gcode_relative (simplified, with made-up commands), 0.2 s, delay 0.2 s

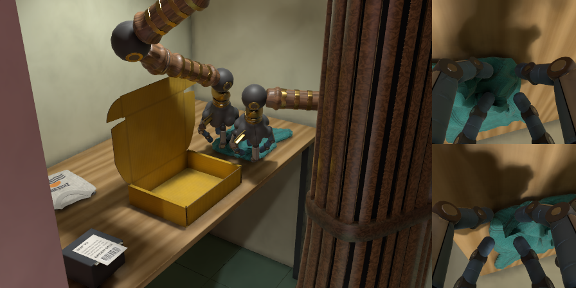R 454 38 53, 39 -23 -89, 84 -29 45, 50, tips 0 -35 179, 35 0 179, 0 35 179, -35 0 179. L 595 94 59, 34 -15 -93, 33 94 -3, 51, tips 0 35 179, 35 0 179, 0 -35 179, -35 0 179. Base. Camera -875 864 829, 80 -41 -43, -46 -89 -1

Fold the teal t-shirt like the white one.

T1 G91 G1 X-5.0 Y5.6 Z13.8 A1.5 B1.6 C0.4 S50.2
T2 G91 G1 X-4.8 Y3.1 Z18.4 A1.4 B0.8 C-0.2 S50.7
